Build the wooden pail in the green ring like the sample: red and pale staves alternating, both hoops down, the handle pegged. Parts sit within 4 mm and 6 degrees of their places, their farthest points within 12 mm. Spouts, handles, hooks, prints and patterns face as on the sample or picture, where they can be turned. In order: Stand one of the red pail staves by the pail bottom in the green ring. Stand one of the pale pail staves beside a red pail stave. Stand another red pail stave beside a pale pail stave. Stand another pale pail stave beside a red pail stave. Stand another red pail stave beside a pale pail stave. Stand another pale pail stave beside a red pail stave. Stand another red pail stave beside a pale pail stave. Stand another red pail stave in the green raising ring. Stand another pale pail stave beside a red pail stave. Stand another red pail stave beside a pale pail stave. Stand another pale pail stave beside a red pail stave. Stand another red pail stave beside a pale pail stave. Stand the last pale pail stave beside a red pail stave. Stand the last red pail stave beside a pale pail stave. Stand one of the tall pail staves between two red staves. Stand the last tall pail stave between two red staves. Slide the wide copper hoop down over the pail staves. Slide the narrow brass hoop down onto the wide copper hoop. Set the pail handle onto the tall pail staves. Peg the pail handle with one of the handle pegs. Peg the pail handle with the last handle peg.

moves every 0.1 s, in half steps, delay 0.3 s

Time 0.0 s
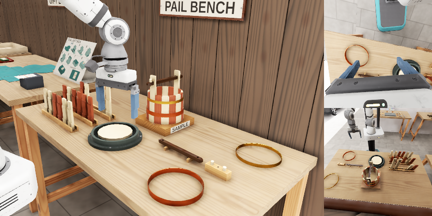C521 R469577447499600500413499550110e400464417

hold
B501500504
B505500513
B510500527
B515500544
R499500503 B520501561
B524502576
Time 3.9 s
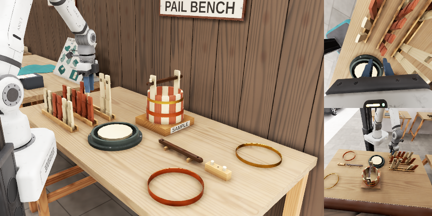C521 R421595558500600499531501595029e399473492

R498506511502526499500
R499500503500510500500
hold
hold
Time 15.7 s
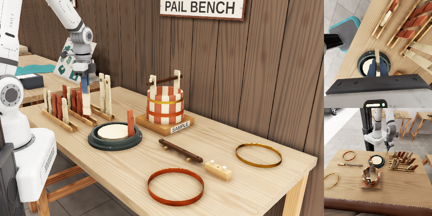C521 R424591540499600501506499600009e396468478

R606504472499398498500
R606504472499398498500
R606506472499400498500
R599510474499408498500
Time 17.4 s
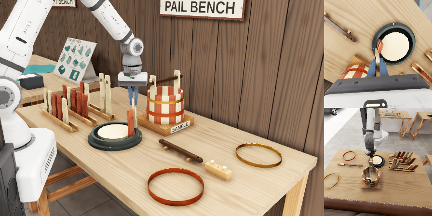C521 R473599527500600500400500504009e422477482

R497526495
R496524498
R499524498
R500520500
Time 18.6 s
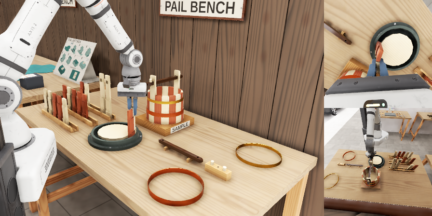C521 R472609526500600501400500503009e426480485

hold
R500496500
R500480500
R500456500
R499428498500502500500
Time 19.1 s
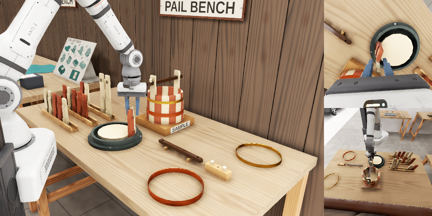C521 R472609526500600501400500503028e427480485

R496414501500504500500
R485420510500516500500
R470440523498532501500
R449472542498558501500
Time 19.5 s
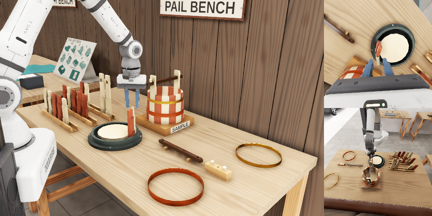C521 R472599526500600501400500504028e422477482

R429498555500578500500
R416514564501590502500
R412518567501596502500
R411520568501600502500
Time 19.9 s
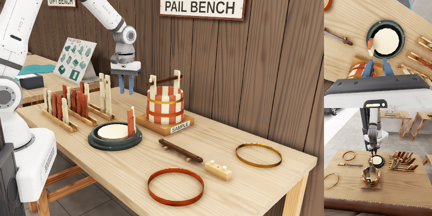C521 R464589532500600500406500534028e414472479

R409520569500602500500
R409518569501600502500
R410518570501600502500
R412518569501600502500
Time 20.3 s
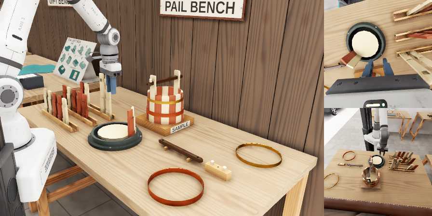C521 R445592546500600500449500586028e408473485

R411518568500600500500
R414518565503598501500
R418516560503590501500
R438512547501570502500
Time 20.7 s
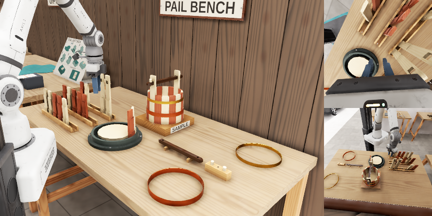C521 R427596560500600500517500598028e402475494

R458508531501548502500
R481504515501524502500
R493500504500508500500
hold
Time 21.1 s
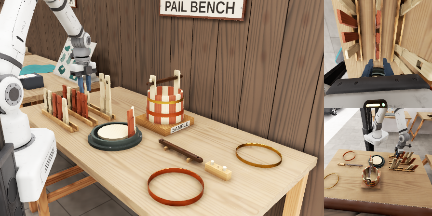C521 R411599571500600500568500573028e396479502

hold
R501512502
R501526502
R500540500
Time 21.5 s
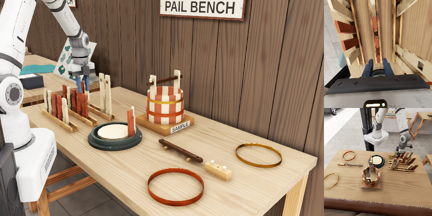C521 R410600572500600500573500568028e395480504

R500544500
R500538500
R500530500500500500472
R499518498
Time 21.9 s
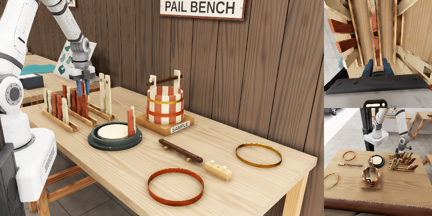C521 R410606572500600500573500569028e396482506

hold
R500500500
hold
hold
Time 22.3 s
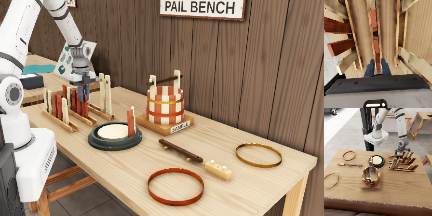C521 R410611572500600500573500569015e397485510

R502496499
R502478499
R502456499
R502430499
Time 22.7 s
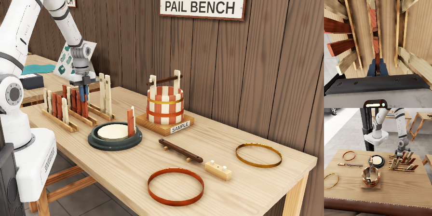C521 R410611572500600500573500569009e397485510

R505414497500494500500
R517424489500478500500
R531448479500460500500
R549478469500436500500
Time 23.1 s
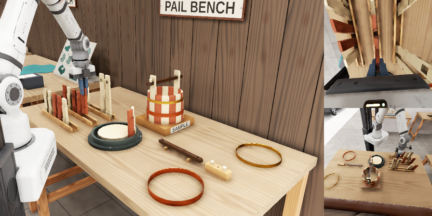C521 R410600572500600500573500569009e396481505

R565500461500416500500
R573510455499406498500
R575510454499404498500
R574510452499402498500
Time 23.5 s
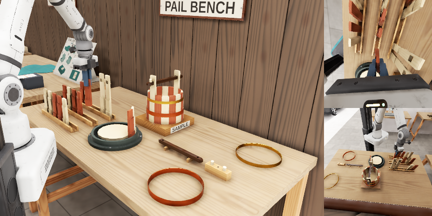C521 R418591567500600500544500590009e397476497

R576512451499400498500
R577510453499400498500
R575510454497402499500
R575510454497402499500
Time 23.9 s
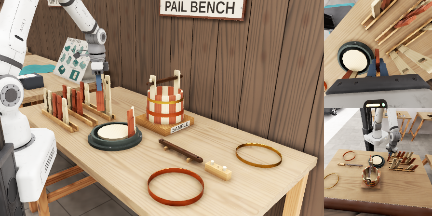C521 R434594558500600500477499597009e403475493

R577512453500400500500
R576510451500400500500
R574510452499402498500
R572510456499406498500
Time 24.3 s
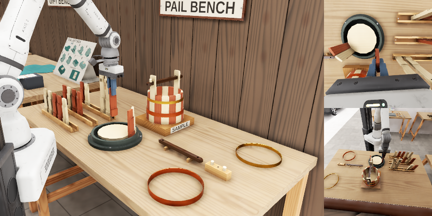C521 R449596548499600500419500559009e410476490

R567510460499412498500
R552506467499430498500
R535502476500452500500
R517502489500476500500
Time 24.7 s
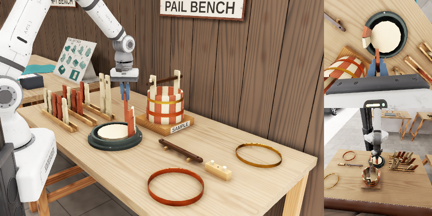C521 R465598539499600500400499494009e418477488

hold
hold
hold
hold
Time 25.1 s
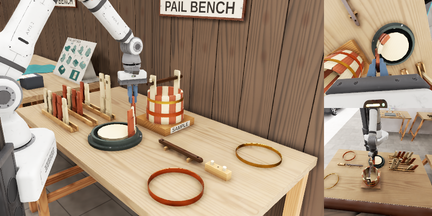C521 R471599535499600500406500465009e422478486

hold
R498510497
R498522494
R500528493503500501500
R498526494
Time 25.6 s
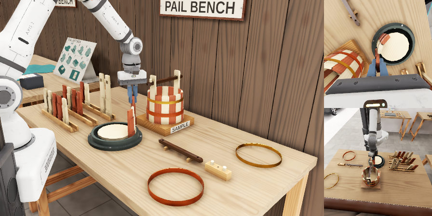C521 R471599535500600500406500465009e422478486

R499524496
R499524496
R499524498
R499522498
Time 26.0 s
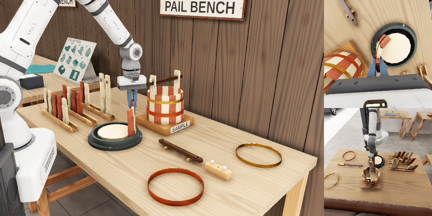C521 R471604534499600501406500465009e424480487

R500512500
hold
hold
R500500500500500500519
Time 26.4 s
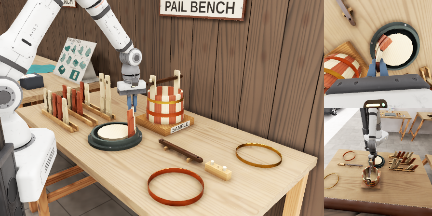C521 R471610533499600501406500465009e426481489

hold
hold
hold
hold
hold
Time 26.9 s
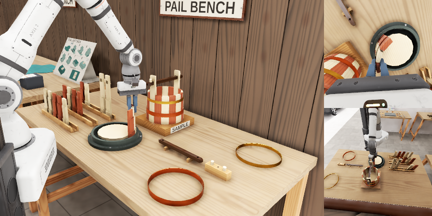C521 R471610533499600501406500465016e426482489

R500488500
R500464500
R500436500
R497412499
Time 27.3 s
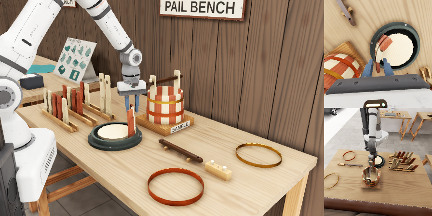C521 R471610533499600501406500465028e426482489

R483412504500498500500
R459432511498494501500
R427466520498490501500
R398496531500486500500
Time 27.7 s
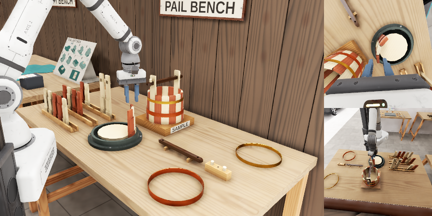C521 R470595533500600502406500465028e421477484

R379514536500482500500
R370520537500480500500
R369522538500480500500
R369522538500482500500
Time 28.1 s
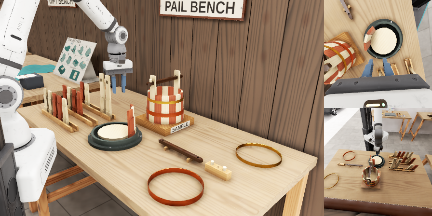C521 R453590538500600501409500458028e411472481

R369522538500482500500
R369522538501482502500
R370520537499480503500
R375520536499480503500
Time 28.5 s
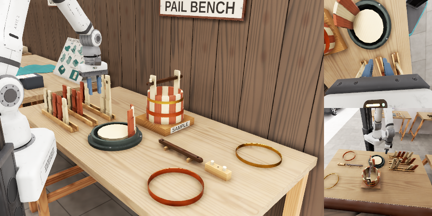C521 R427594545501600500416501446028e401470484

R391518532501484502500
R418514524501490502500
R451508514501494502500
R480504506
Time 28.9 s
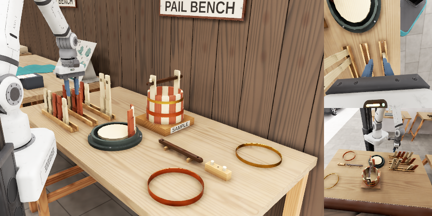C521 R400598552500600500424500434028e391471489

hold
hold
R501512502
R501526502
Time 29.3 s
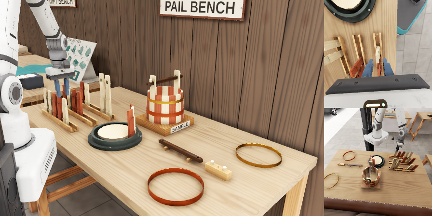C521 R392600555500600500427500432028e387472492

R502538499
R502540499
R502538499
R501530502500500500472
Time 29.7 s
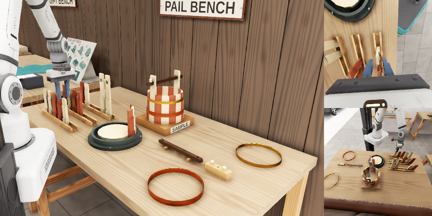C521 R392603555500600500427500432028e387473494

R500516500
R500504500
hold
hold
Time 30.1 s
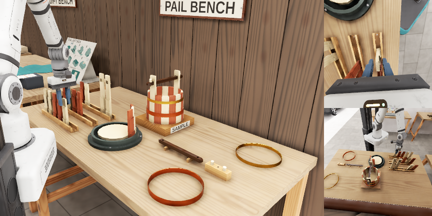C521 R392611555500600500427500432022e388477500

hold
R500496500
R500478500
R500456500
R502428499
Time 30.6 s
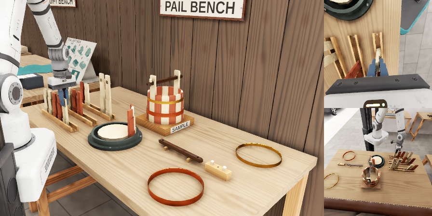C521 R392611555500600500427500432009e388477500

R506414498500506500500
R518426495500522500500
R536450493500542500500
R555478489500566500500
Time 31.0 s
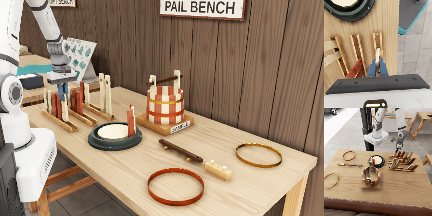C521 R392602555500600500427500432009e387473494

R570498486498584501500
R579510485498594501500
R582510486500598500500
R581510484499600498500
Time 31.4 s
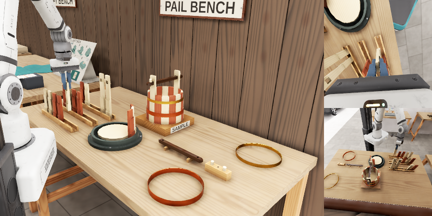C521 R399591554500600501411500455009e389469485

R581510484499600498500
R582510486500600500500
R584510484500598500500
R583508483499598498500
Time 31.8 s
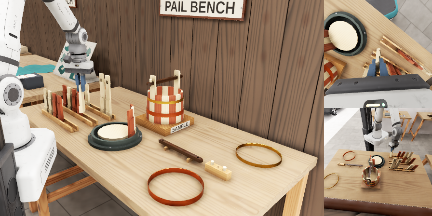C521 R415593551499600500403499523009e395470486

R581508484499600498500
R581510484502600499500
R581510484502600499500
R581510484500600500500
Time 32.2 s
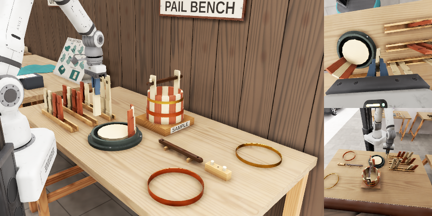C521 R433595548499600500442500581009e403472487

R581510484499598498500
R579508485499594498500
R572508485500588500500
R555506489502570499500
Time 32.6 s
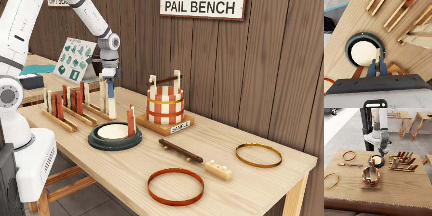C521 R449597544499600500510500599009e411475488

R539504493502548499500
R519500497499524498500
R506500498
hold
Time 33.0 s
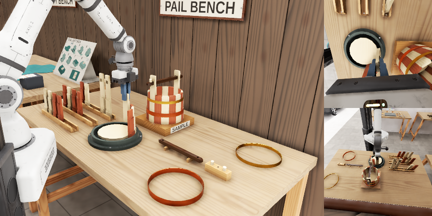C521 R464599542499600500566500575009e419478489

hold
hold
hold
R498514497
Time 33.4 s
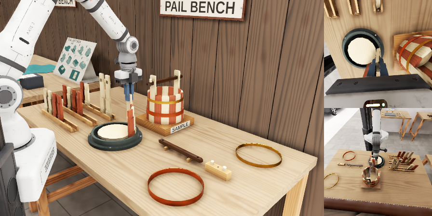C521 R467599541500600500574500568009e420479489

R498528494
R500536493
R501534494
R499532496
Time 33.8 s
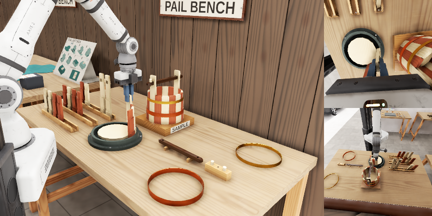C521 R466601541500600500573500568009e421479489

R501528497
R502516499
R500506500
hold
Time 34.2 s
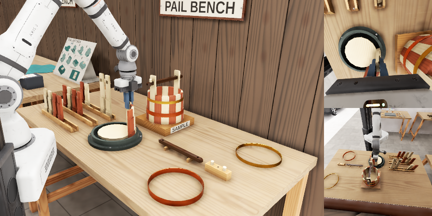C521 R466608540500600500573500568009e423482492

hold
R500502500500500500519
hold
hold
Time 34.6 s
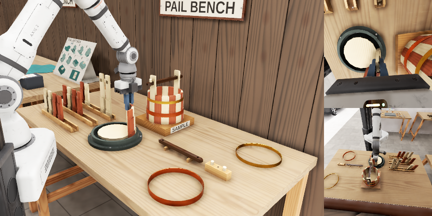C521 R467609540500600500573500568009e424482493

hold
hold
hold
R500486500
R500464500
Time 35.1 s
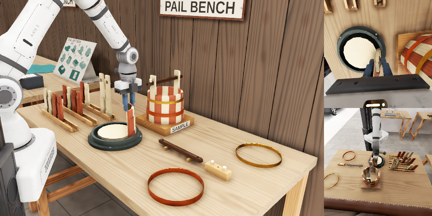C521 R467610540500600500573500568028e424483493

R498436501500496500500
R493414504500490500500
R479416512500472500500
R461436524500448500500
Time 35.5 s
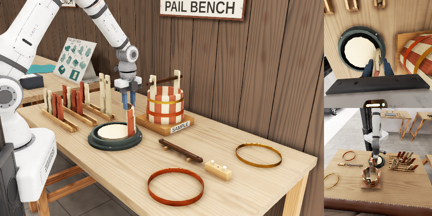C521 R467606540500600500573500568028e423481491

R444466538500424500500
R432492546498406501500
R426508548498396501500
R424514549500394500500
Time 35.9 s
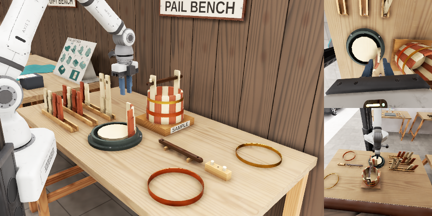C521 R462591542500600500558500581028e415475486

R423514550501394502500
R423514550501394502500
R424516549500394500500
R424516549500394500500
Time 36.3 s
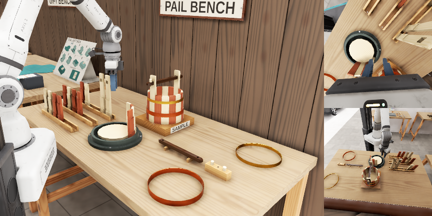C521 R448591552500600500490500600028e409475489

R423514550500394500500
R423514550500394500500
R424514549500394500500
R424514549498394501500
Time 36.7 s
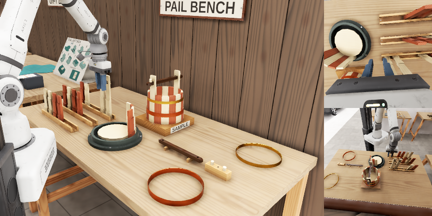C521 R433594561500600500431500572028e403476495

R424514549498394501500
R426516548500398500500
R438512540501412502500
R455508530501436502500
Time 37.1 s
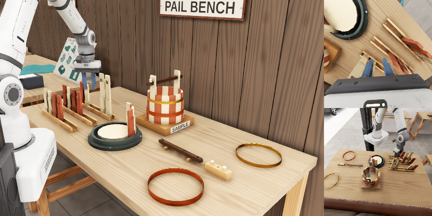C521 R416597572500600500400500494028e398479502

R473504518500462500500
R488502508500484500500
hold
hold
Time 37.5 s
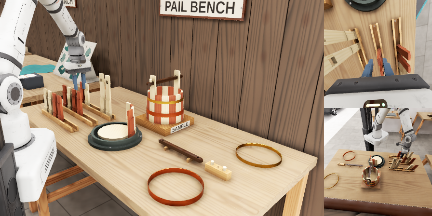C521 R403599581500600500422500437028e392483509

hold
hold
R500512500
R500526500
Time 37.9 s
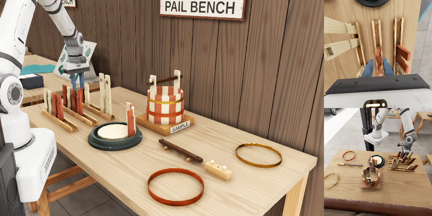C521 R401600582500600500427500431028e392483509

R500538500
R500542500
R500538500
R498530501502500499472
R498516501
